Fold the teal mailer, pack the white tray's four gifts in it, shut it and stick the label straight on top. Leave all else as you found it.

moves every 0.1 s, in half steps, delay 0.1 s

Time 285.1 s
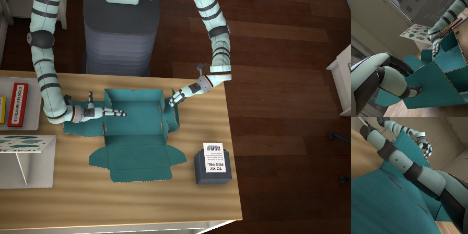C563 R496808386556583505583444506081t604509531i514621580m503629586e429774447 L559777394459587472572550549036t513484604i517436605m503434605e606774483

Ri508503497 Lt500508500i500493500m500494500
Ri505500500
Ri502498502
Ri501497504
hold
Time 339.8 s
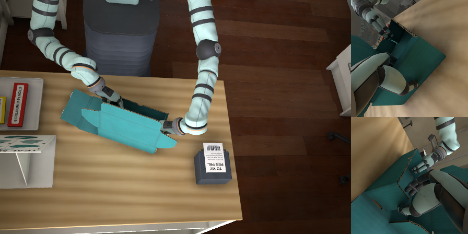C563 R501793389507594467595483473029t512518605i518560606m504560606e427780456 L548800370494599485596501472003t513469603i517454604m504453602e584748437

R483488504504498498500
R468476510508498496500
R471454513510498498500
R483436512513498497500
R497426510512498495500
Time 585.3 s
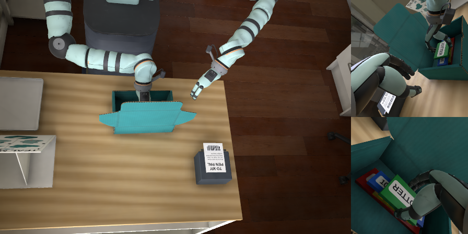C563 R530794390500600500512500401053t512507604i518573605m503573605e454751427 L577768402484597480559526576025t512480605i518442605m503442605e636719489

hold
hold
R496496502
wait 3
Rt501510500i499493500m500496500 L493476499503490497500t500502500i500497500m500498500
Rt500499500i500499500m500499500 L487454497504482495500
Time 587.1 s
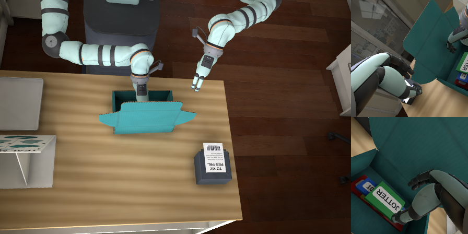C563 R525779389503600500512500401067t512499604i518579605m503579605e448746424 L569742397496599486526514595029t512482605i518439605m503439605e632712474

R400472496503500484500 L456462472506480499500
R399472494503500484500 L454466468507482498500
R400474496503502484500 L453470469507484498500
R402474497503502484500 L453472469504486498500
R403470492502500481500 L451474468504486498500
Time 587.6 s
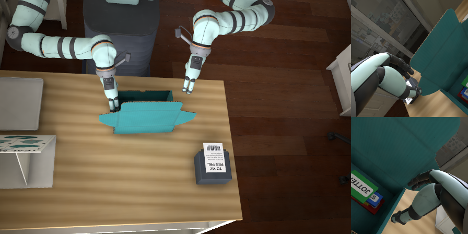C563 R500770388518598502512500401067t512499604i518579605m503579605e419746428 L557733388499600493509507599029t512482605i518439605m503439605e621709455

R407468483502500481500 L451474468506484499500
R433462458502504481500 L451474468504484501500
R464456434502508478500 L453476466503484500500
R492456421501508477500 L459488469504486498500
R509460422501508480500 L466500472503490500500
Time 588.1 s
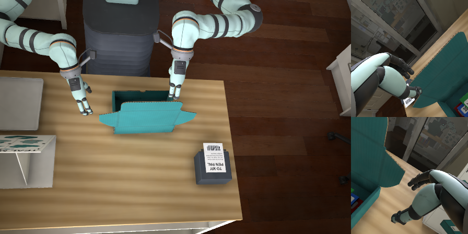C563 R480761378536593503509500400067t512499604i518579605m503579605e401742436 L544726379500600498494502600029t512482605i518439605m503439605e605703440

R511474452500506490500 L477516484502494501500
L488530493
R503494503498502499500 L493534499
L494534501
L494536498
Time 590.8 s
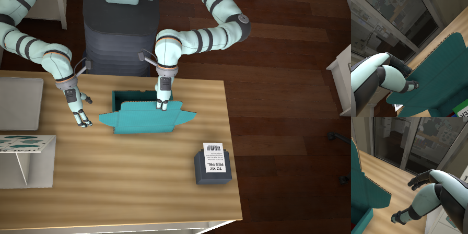C563 R482755367545589502505500400067t512499604i518579605m503579605e405741433 L537739373500600500489500599004t513468605i518450605m503452606e598709435

Li500504500m500503499
Lt500499499i500506500m500500499
Lt501492497i500504498m500504498
Lt502482493i499510496m501508497
Lt503473487i499515492m501511495
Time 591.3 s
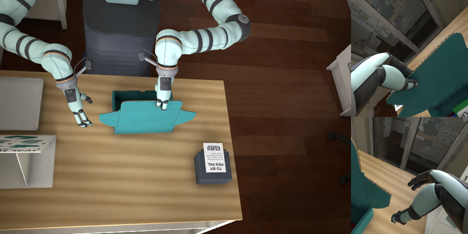C563 R482755367545589502505500400067t512499604i518579605m503579605e405741433 L537739373500600500489500599000t513466605i518454606m503454606e598709435

Lt503471486i499516492m501511495
L499496504493500499500m501511494
L497496510478500498500t504472486
L497496513468500497500e516524508
L499498514466500498500
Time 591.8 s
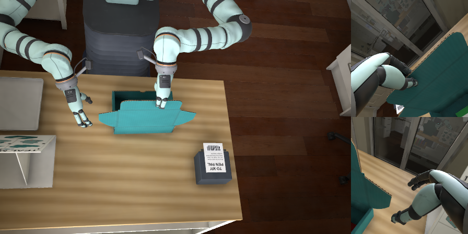C563 R482755367545589502505500400067t512499604i518579605m503579605e405741433 L537739373502599489489511599000t513464605i517455605m506455606e599710436

L499502514467500496500
L497504516467500496500
L497504516468500497500t503473486m497512493
L497506516468500497500
L499510517467500496500
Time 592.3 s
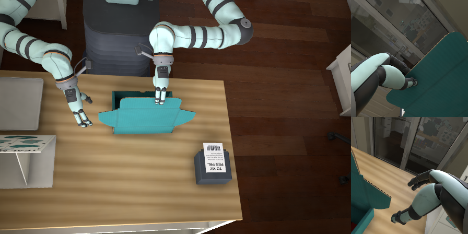C563 R482755367545589502505500400067t512499604i518579605m503579605e405741432 L536740376505591459490542590000t512463604i517454605m502454606e603716438

L499514520467500496500
L499516520467498496500
L499518520465498495500t505475487i499518491
L499522520464500496500e501538508
L499526520464500496500e498536509
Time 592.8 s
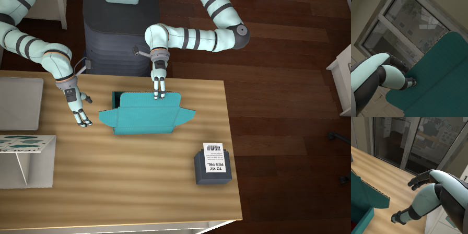C563 R482755367545589502505500400067t512499604i518579605m503579605e405741432 L536741381508572431492570571000t512462604i518453605m500453606e604726440

L498530519465500495500
L499536514465500495500t504477488m504515492
L500540510467500496500t504475487m504513494
L499542507467498496500e486538504
L497542503465498495500
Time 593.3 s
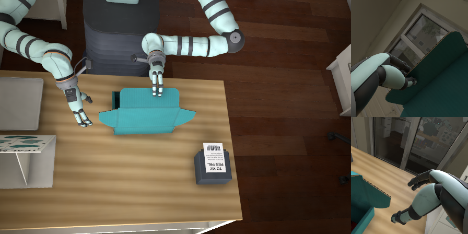C563 R482755367545589502505500400067t512499604i518579605m503579605e405741433 L536747385510544411494590543000t513462604i520453606m503452607e604736443

L497542500465500495500
L498540499468502495500t503474486i497517492
L501536493473500496500
L502534488478500498500
L503532487486500499500
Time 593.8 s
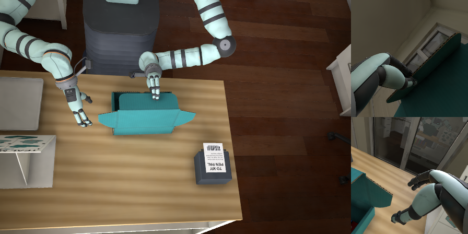C563 R482755367545589502504500400067t512499604i518579605m503579605e405741433 L535755385511512401498599512000t513462604i514452605m504451607e599746444

L503526487493500499500i502520491
hold
hold
hold
hold
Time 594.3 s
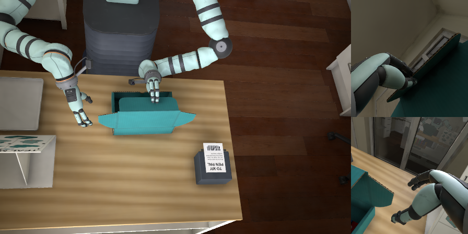C563 R482755367545589502505500400067t512499604i518579605m503579605e405741433 L535757383511504401499600504000t513462604i518451606m505449608e597749445

R498498496t500506500i500495500m500495500 L499488502523500501500t501487495i499511497m499509497e512476492
R496498492t500512500i500489500m500489500 L496466505539500503500t499500500i499500500m500501500e522458489
R498498496498502499500t500512500i500488500m500488500 L496462507542500503500t500501500i500499500m500498500e521460494
Rt500512500i500489500m500488500 L497464510539500503500t500501500i500498500m501497500e518466497
Rt500501500i500499500m500499500 L498466512539500503500t500502500i500498500m501497500e515470497
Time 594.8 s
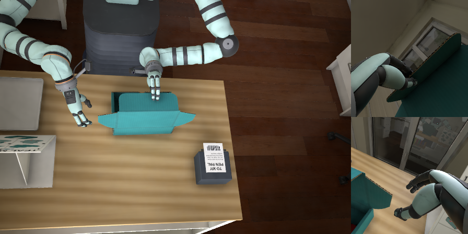C563 R482756366546589502504500400045t512510604i518568605m503568606e405741432 L535752385510528405496596528002t513463604i518449606m504448608e601743443

Rt501507499i500496499m500498499 L503466513537500502500t500503500i500497500m501497500e514472499
R499496502t500502500i500495500m500496500 L508468512536500504500t500511500i500493499m500494499e517472501
Rt500504500i500495500m500495500 L517472511536500504500t500516500i500489499m499491498e522470505
Rt500503500i500498500m500499500 L522474511536500504500t500514500i500492499m499494498e525466508
Rt501512498i500494499m500497499 L527474512536500504500t500509500i500497500m499497499e525462510
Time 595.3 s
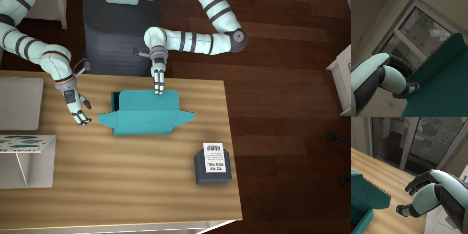C563 R482755366546589501504500400032t513516604i518561605m503562605e405741433 L537745388508560420493580560023t513476605i518439606m505440606e606735444

Rt500501500i500499500m500499500 L531476510535500505500i500501500m499500500e530458514
Rt500506499i500495499m500496499 L535480505535500505500e532452518
R500498503t499495501i500503501m500500501 L542484496535502508500e541444529
L551488488534504512500e548442542
Rt500496501 L556492482531504515500e547448549
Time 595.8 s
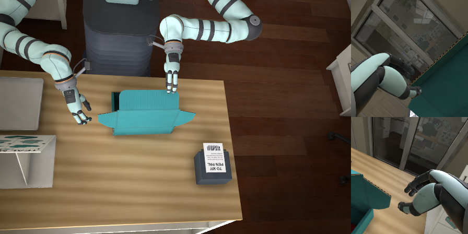C563 R482756366546589501504500400026t513521604i518559605m503560605e405741433 L547741389503583445490555583030t513482604i518439606m503439606e615722449

Ri500501500m500501500 L559494479530506517500
L560496477531506515500
L560496477532506518500
L560504477529504521500
L560516477526502522500
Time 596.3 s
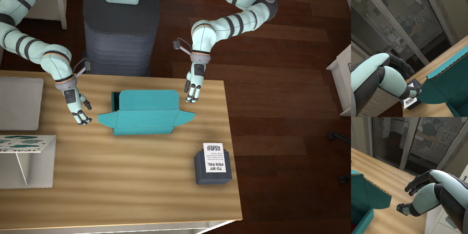C563 R482755366546589501504500400030t513518605i518561606m503561606e405741433 L563741383485595472488526596030t513482604i518439606m503439606e626710463

L559530479522500526500
L556544482519498531500
L554554482516496531500
L551552482513494529500
L530530491507496516500
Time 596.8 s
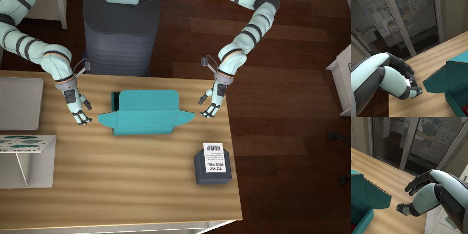C563 R482755366546589501504500400030t513518605i518561606m503561606e405741433 L578753378460591490483503599030t513482604i518439606m503439606e629712470

L508508499
hold
hold
hold
hold
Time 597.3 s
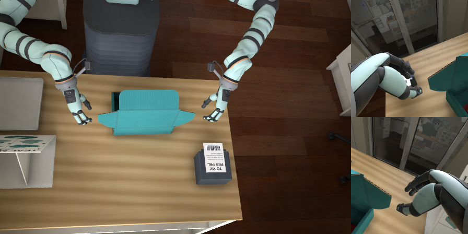C563 R482755366546589501504500400030t513518605i518561606m503561606e405741433 L581755377456589492482500598030t513482604i518439606m503439606e630714470

L496498502
L495498503
hold
hold
hold
R512506505 L484506500
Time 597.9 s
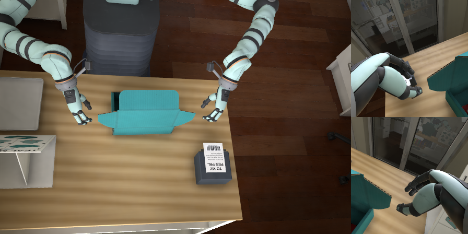C563 R482755366546589501504500400030t513518605i518561606m503561606e405741433 L581756377456589492482500598030t513482604i518439606m503439606e630714470

R526516506 L468516497502500501500
R532520505 L464520496
R532520505 L466520498
R531518507 L464518499
R528516507502500501500 L466516500499502502500
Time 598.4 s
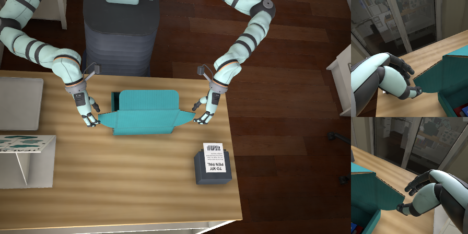C563 R490761367546589502504500400030t513518605i518561606m503561606e410744431 L573761376455589493482499598030t513482604i518439606m503439606e628718466

R516508506 L479508501
R505502504
hold
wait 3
R497496500
R496496502 L502496501
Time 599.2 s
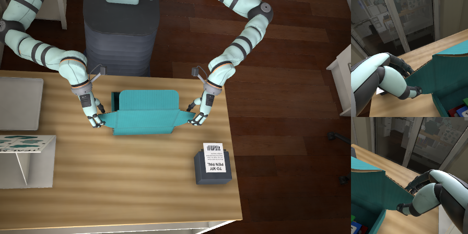C563 R493763368545589502504501400030t513518605i518561606m503561606e413746431 L569763375455589493483500599030t513482604i518439606m503439606e626720464

hold
hold
hold
Rt500506500i500494500m500494500 Lt500495500i500506500m500506500
hold
Rt500506500i500494500m500494500 Lt500495500i500506500m500506500
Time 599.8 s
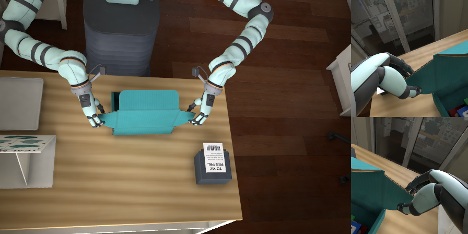C563 R492763367545589502504501400024t513521605i518558606m503558606e412745431 L569763375455589493483500599024t513479605i518442606m503442606e627720464

Rt500505500i500494500m500494500 Lt500496500i500506500m500506500
Rt500505500i500494500m500494500 Lt500496500i500506500m500506500
Rt500505500i500494500m500494500 Lt500496500i500506500m500506500
Rt500505500i500494500m500494500 Lt500496500i500507500m500506500
Rt500505500i500493500m500494500 Lt500495500i500507500m500506500
